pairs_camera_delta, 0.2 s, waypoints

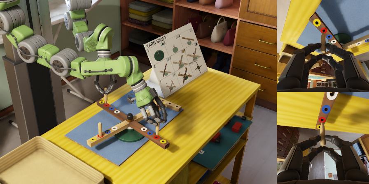R 85 113 1390, 51 84 21, 46 -47 76, 7, tips 18 -11 145, 18 12 145, -18 3 146, -18 -6 145. L -148 -5 1579, 2 99 12, 100 -2 4, 7, tips 18 12 145, 18 -11 145, -18 -7 146, -18 3 146. Base. Camera 987, 1 -85 -53

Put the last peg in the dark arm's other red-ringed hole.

R: position x=-1 y=+1 z=+1 grip=-7 thumb thumb_x=+0 thumb_y=+24 thumb_z=-14 index index_x=+1 index_y=-35 index_z=-23 middle middle_x=+0 middle_y=-34 middle_z=-25 ring ring_x=+0 ring_y=+34 ring_z=-23 | L: position x=+0 y=+0 z=+1 grip=-7 thumb thumb_x=+0 thumb_y=-24 thumb_z=-13 index index_x=+0 index_y=+35 index_z=-23 middle middle_x=+0 middle_y=+35 middle_z=-24 ring ring_x=+0 ring_y=-35 ring_z=-26 | base forward=+0 left=+0 turn_left=+0.0
